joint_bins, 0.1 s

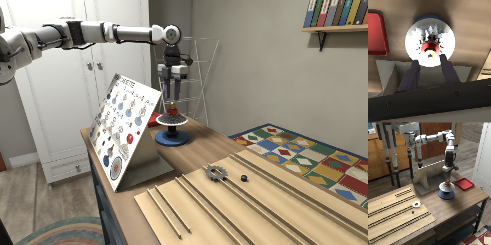R joints -58 101 89 100 79 89 121, 746 63 193, 0 0 -100, 28 -96 0, 38. Torso joints 686. Base. Camera 345 -548 377, 56 74 -38, 80 -60 3

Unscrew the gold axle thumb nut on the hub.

129 126 130 128 130 126 126 87 128 128 128 128
